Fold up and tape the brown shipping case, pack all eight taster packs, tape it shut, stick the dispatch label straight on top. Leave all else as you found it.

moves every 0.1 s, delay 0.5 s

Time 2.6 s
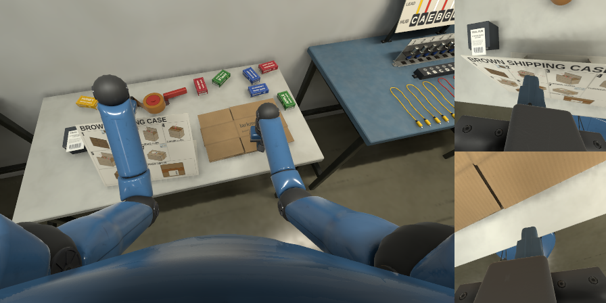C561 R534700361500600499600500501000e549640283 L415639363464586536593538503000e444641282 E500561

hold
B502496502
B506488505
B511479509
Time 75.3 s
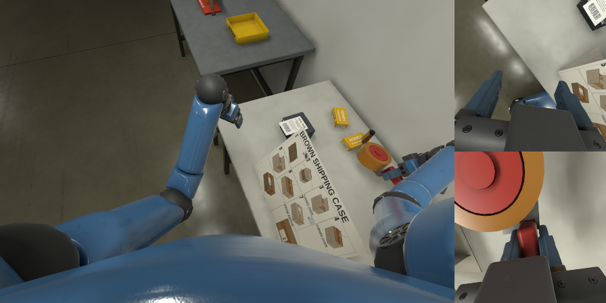C561 R656684327470595504594530515026e609624281 L509643359518593533588500452080e471637284 E500561

R466470538503522512500
R461474535501521516500
R456477531499520519500
R454481529495517523500
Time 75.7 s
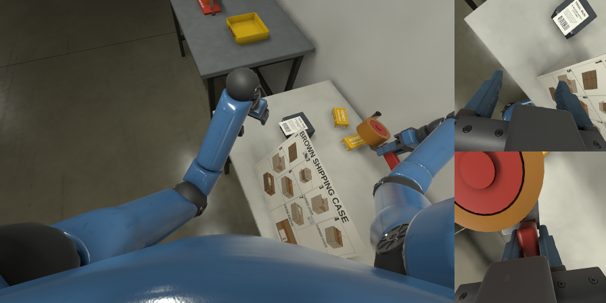C561 R646669344466593513592536485026e604623285 L524637357520592535587499451080e477634286 E500561

R453482528492514525500
R453482528488511525500
R454484527485507525500
R463486523486503521500
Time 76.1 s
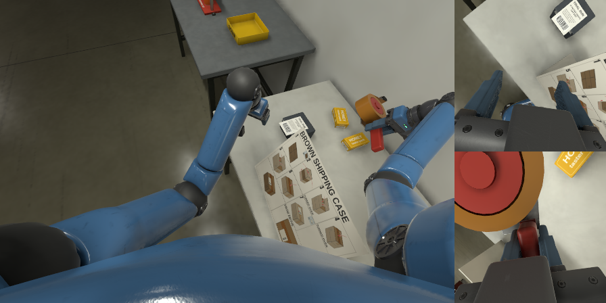C561 R630657361456585527573552456026e601624289 L525637357521591535587499450080e478634286 E500561

R471488518488500517500
R475489516488499515500
R472487521489504513500
R467483529490511512500
